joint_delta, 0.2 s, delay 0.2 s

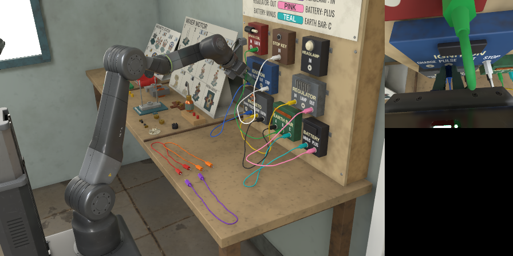R joints -24 35 54 -21 51 31, 756 176 1040, 70 0 -72, 0 -100 0, 12. Torso joints 261. Base. Camera -46 -1096 1541, 36 83 -42, 91 -42 -6

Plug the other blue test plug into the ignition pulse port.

R504510493493479501489 B500500500
